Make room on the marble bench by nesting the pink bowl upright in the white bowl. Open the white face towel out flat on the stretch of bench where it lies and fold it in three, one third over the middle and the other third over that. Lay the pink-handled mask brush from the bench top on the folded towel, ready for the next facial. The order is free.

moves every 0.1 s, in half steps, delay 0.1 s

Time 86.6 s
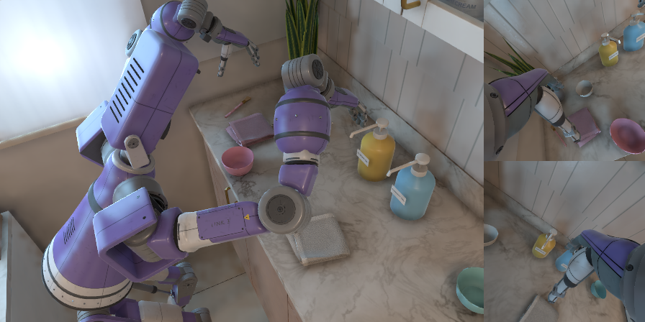C545 R546673441500600500592500539096t515488623i521606624m504606625r487607622e510667371 L485669510500600500408500461096t515512623i521394624m504394625r487393622e409661537

hold
R500502500 L500502500
Re499498498 Le498498501
Re501494496 L500502500e494492502
R500502500e500490494 L500502500e491488503
Re498488490 Le489484504
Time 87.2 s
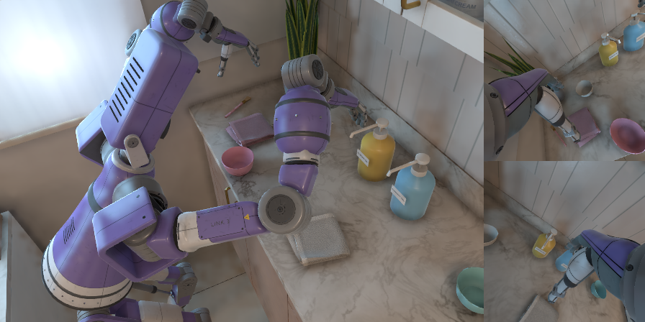C545 R546673441500600500592500539096t515488623i521606624m504606625r487607622e510665370 L485669510500600500408500461096t515512623i521394624m504394625r487393622e408659537

Re498488490 Le488482502
Re496484489 Le486478503
R502504499e496482489 Le484476504
Re493476486 L500502500e482470502
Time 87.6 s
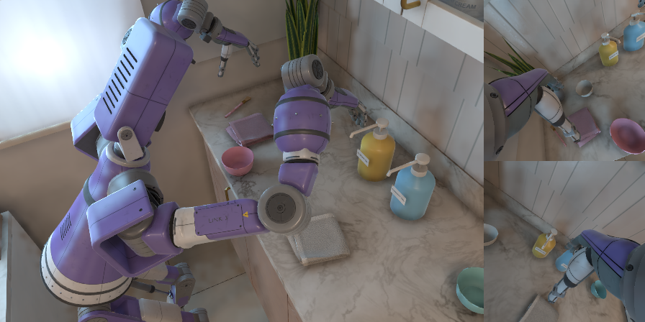C545 R546673441500600500592500539096t515488623i521606624m504606625r487607622e509662368 L485669510500600500408500461096t515512623i521394624m504394625r487393622e405655538

Re493474486 Le481468501
Re491476488 Le483470500
Re490476489 Le483470500
Re488472490 L500498500e482466498
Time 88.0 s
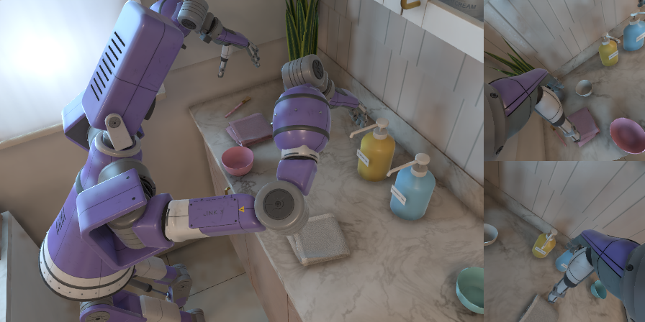C545 R547673441500600500592500539096t515488623i521606624m504606625r487607622e508657365 L485669510500600500408500461096t515512623i521394624m504394625r487393622e402649538

R500500500e486472490 Le484466497
Re489478493 L500502500e486472497
R500498500e490480495 L500498500e488476496
R498502501e492488496 Le492484496
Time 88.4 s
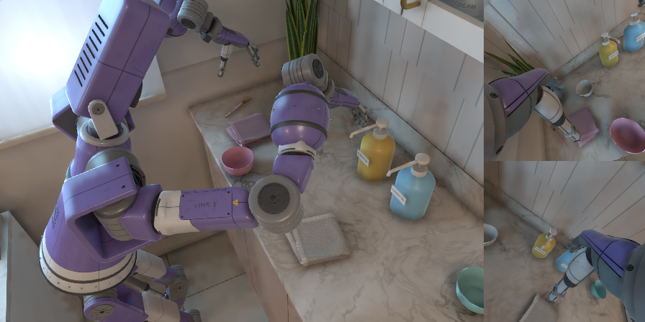C545 R547673441500600500592500539096t515488623i521606624m504606625r487607622e505652363 L485669510500600500408500461096t515512623i521394624m504394625r487393622e399643537

R498492501e493488498 L500494500
hold
R500498500
hold
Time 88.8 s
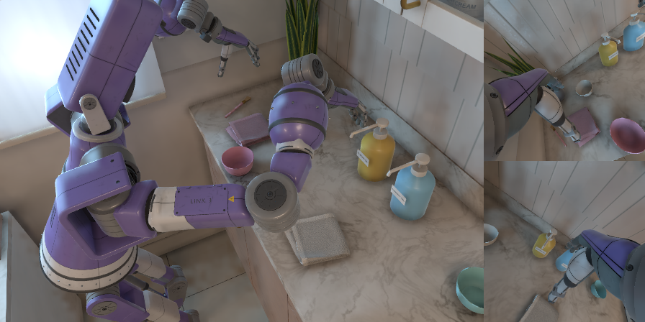C545 R546673441500600500592500539096t515488623i521606624m504606625r487607622e504651363 L485669510500600500408500461096t515512623i521394624m504394625r487393622e398641537

hold
hold
R481512507502492499500t500502501i500498501m500498500r500498500
R461526514505482496500t500507501i500493501m500492500r500492500
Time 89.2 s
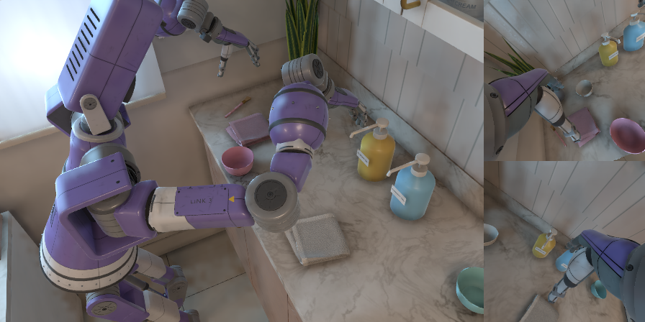C545 R546673441500600500592500539096t515488623i521606624m504606625r487607622e504651363 L485669510500600500408500461096t515512623i521394624m504394625r487393622e398641537

R440542522507472495500t500511501i500489501m500488500r500488500
R429550526509466495500t500513500i500487500m500488500r500488500
R422556531511464494500t500512500i500489500m500488500r500488500
R422556531511464494500t500512500i500489500m500488500r500488500
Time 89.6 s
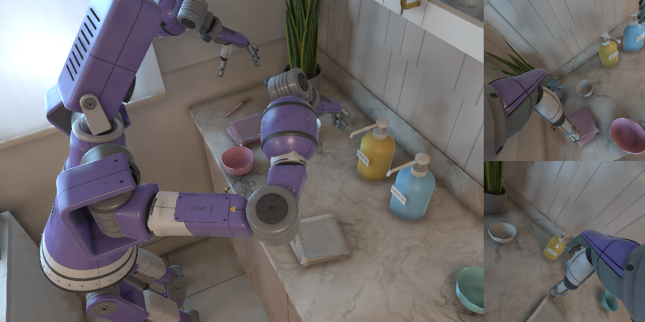C545 R534682446503600505582494557075t515502624i521591625m504593625r488593622e504659357 L485669510500600500408500461096t515512623i521394624m504394625r487393622e398641537

R421556529511464494500t500514500i500488500m500488500r500488500
R423556528509464495500t500502500i500498500m500496500r500495500
R423556528509462495500t500511499i500495499m500498499r500496500
R422556531509462495500t500501500i500498500m500498500
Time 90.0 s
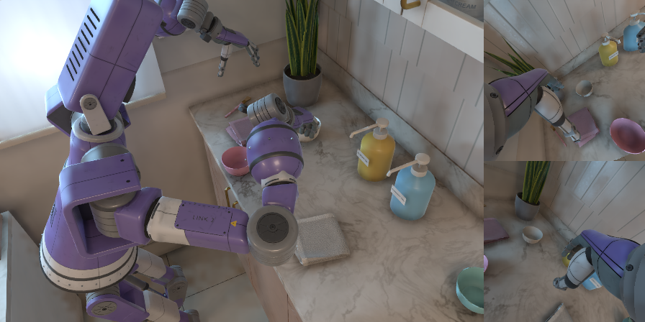C545 R518694452506599513565486575054t515513624i521582626m504582625r488581622e502667353 L485669510500600500408500461096t515512623i521394624m504394625r487393622e398641537

R422556531511464494500t500503500i500495500m500495500r500496500
R422556531511464494500t500500501
R424556530511462494500t501512498i500494499
R425554529509464495500t502526494i500486498m500495499
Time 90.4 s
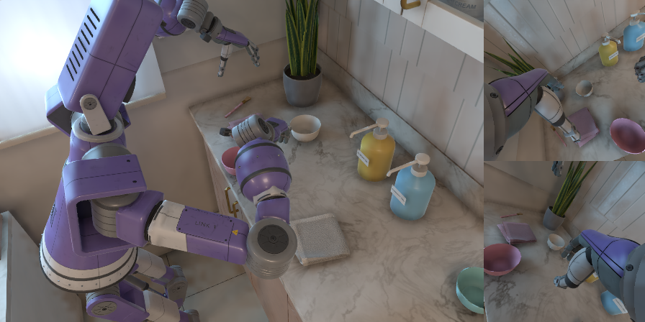C545 R502705459506598521542478588045t515517625i521576625m504577625r488577622e500676353 L485669510500600500408500461096t515512623i521394624m504394625r487393622e398641537

R425556527509464495500t500498500i500501500m500499500
R423556528511464494500t499489502
R425556529511464494500
R424554530509464495500
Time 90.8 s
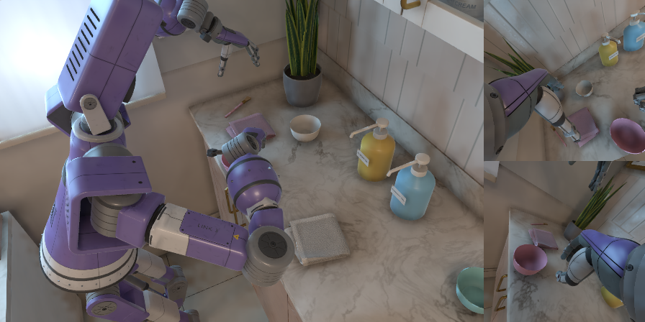C545 R486716465503596529518471594040t515521624i521575625m504576625r488577622e498684355 L485669510500600500408500461096t515512623i521394624m504394625r487393622e398641537

R439546524508472497500
R457532518506480498500
R477516508504488499500
hold
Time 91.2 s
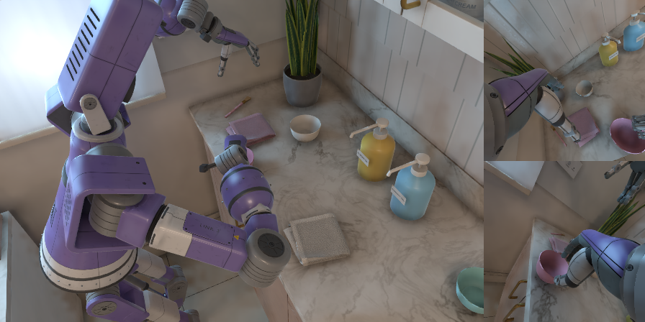C545 R475725470500594534499466594043t515518624i521576625m504576625r488577622e497689359 L485669510500600500408500461096t515512623i521394624m504394625r487393622e398641537

hold
R502500499
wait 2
R499514504
R501528508
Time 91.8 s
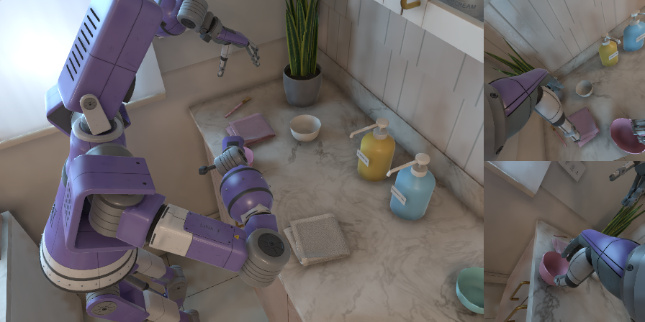C545 R475725470500594534498466594043t515518624i521576625m504576625r488577622e497690359 L485669510500600500408500461096t515512623i521394624m504394625r487393622e398641537

R500542511
R502546510
R500542506
R501534502
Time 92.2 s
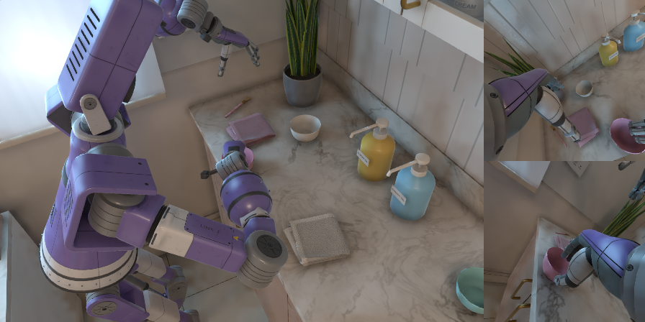C545 R475734472500594534498466594043t515518624i521576625m504576625r488577622e495694360 L485669510500600500408500461096t515512623i521394624m504394625r487393622e398641537

R500526500
R500520500
R500510500
hold
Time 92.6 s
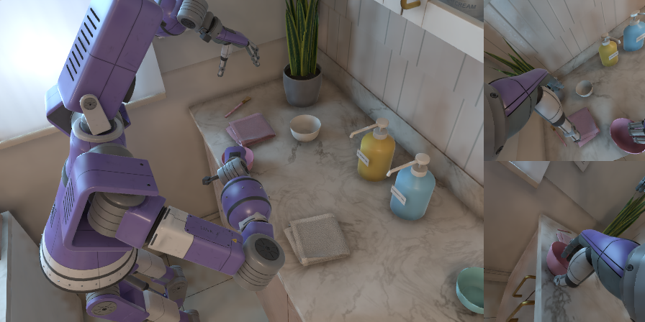C545 R475739472500594534498466594043t515518624i521576625m504576625r488577622e493696360 L485669510500600500408500461096t515512623i521394624m504394625r487393622e398641537

hold
R499506503t500504500i500496500m500496500r500495500
R499510504
R499510504t500502500i500501500m500501500
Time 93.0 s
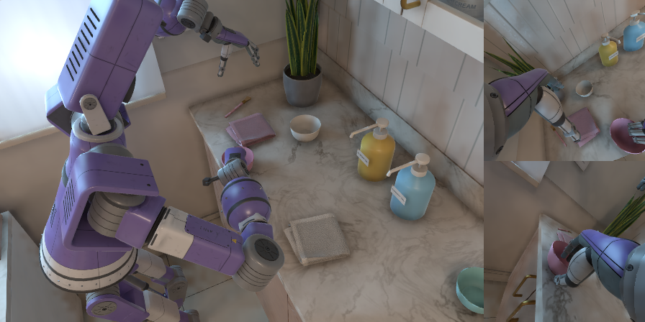C545 R474740472500594534498466594037t515521624i521573625m504573625r488573622e493697360 L485669510500600500408500461096t515512623i521394624m504394625r487393622e398641537

Rt501509499i500497500m500499500
Rt500501500i500498500
Rt500505499i500497500
Rt499500500m500498500r500497500
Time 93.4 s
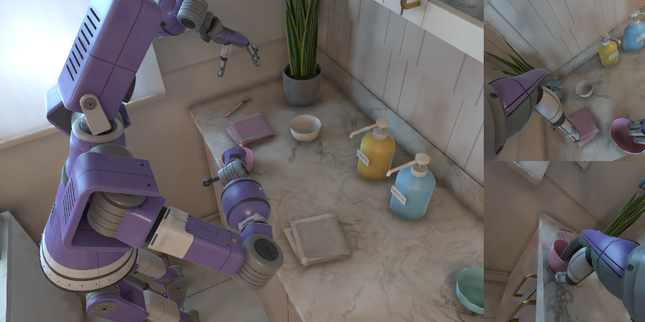C545 R475740473500594534498466594031t515526624i521571625m504572625r488572622e493697361 L485669510500600500408500461096t515512623i521394624m504394625r487393622e398641537

Rt500503500i500496500m500495500r500495500
Rr500495500
Rt500503500i500496500m500495500r500495500
Rt500503500i500496500m500495500r500495500
Rt500503500i500496500m500495500r500495500
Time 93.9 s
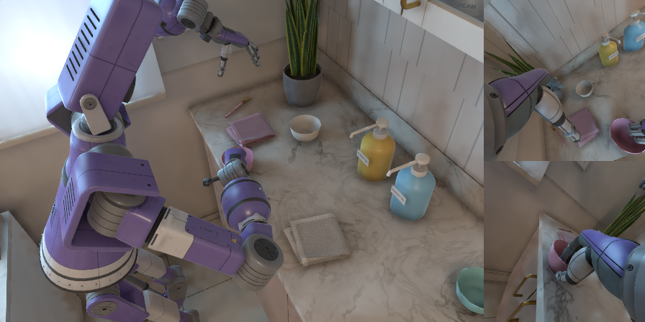C545 R475740473500594534498466594023t515528624i521567625m504566625r488565622e493697361 L485669510500600500408500461096t515512623i521394624m504394625r487393622e398641537

Rt500503500i500496500m500495500r500495500
Rt500503500i500496500m500495500r500495500
Rt500503500i500496500m500495500r500495500
Rt500503500i500496500m500495500r500495500
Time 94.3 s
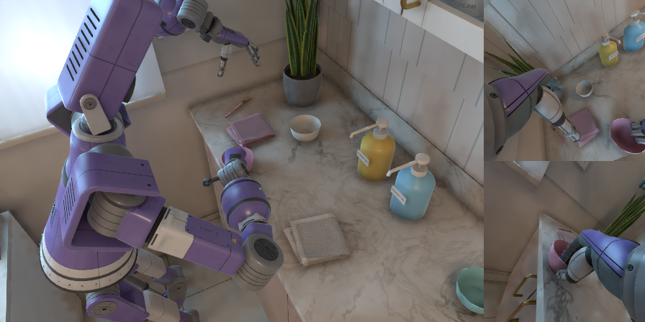C545 R475740473500594534498466594014t515532624i521562625m504560625r488559622e493697361 L485669510500600500408500461096t515512623i521394624m504394625r487393622e398641537

Rt499503500i500496500m500495500r500495500
Rt499504500i500496500m500495500r500494500
Rt500504500i500495500m500495500
Rt500504500i500495500r500499499
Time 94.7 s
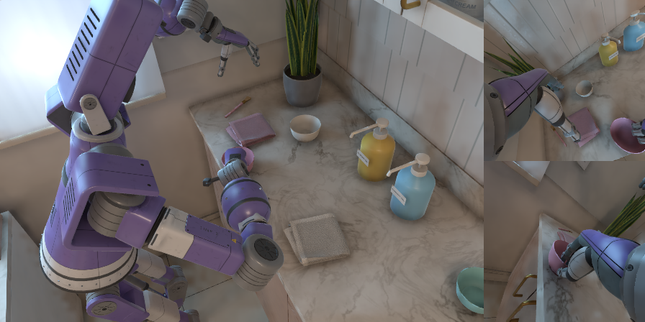C545 R475740473500594534498466594003t515536624i521556625m504553625r487552622e493697361 L485669510500600500408500461096t515512623i521394624m504394625r487393622e398641537

Rt500501500i500499500m500500499r500499499
Rt501507498i500497498m500499499
Rt501513496i499494497m500498499
Rt501512496
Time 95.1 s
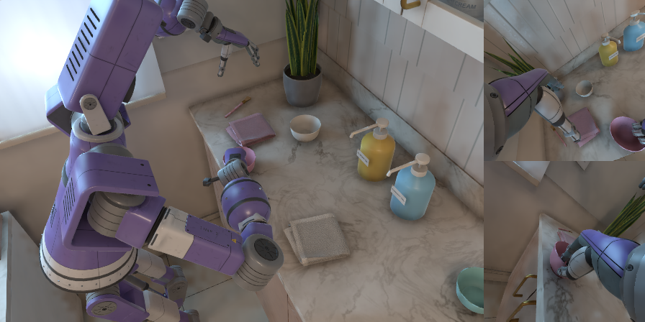C545 R475740473500594534498466594001t515537624i521556625m504551625r487552622e493697361 L485669510500600500408500461096t515512623i521394624m504394625r487393622e398641537

R500498500i500493498m500497499r500498499
R500486500
R500472500
R500458500
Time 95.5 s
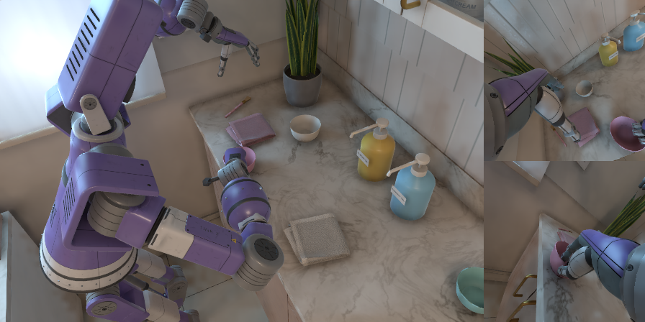C545 R475738473500594534498466594000t516538624i521555625m504550625r487552621e494696361 L485669510500600500408500461096t515512623i521394624m504394625r487393622e398641537

R498450501
R500446500
R500444500t500512496i499491497m500497499
R500454500t500514495i499490496m500496498r501498499
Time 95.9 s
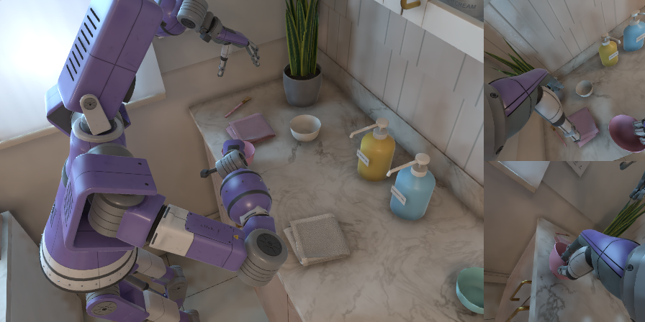C545 R475728473500594534498466594000t516538624i521555626m504550625r487552621e497691361 L485669510500600500408500461096t515512623i521394624m504394625r487393622e398641537

R500468500t500516494
R500484500m501496498
R500494500
hold
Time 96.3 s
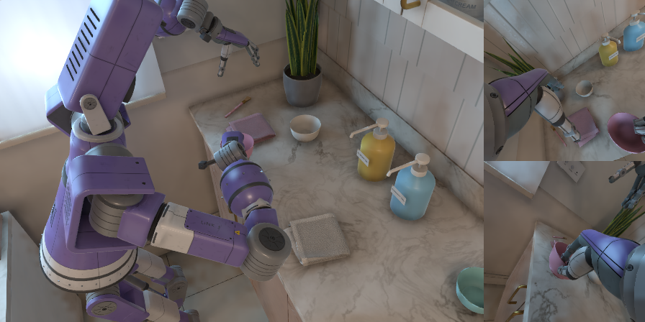C545 R474723473500594534498466594000t516538624i521555625m504550625r488552621e498689362 L485669510500600500408500461096t515512623i521394624m504394625r487393622e398641537

hold
R517498513500504500500
R536498528500510500500
R556496542500514500500
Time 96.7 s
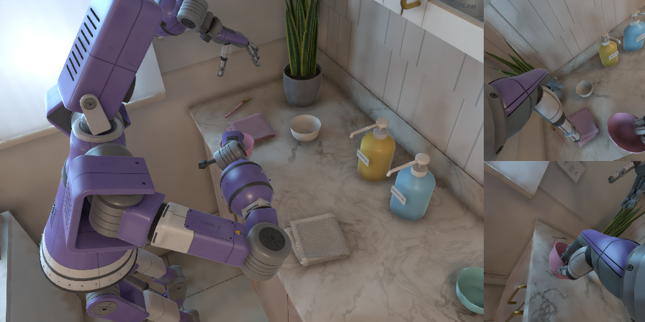C545 R477723474500594534500466594000t516538624i521555625m504550625r488552621e498688364 L485669510500600500408500461096t515512623i521394624m504394625r487393622e398641537

R564496547500516500500
R572496551502518499500
R570496551502518499500
R570496553499518498500
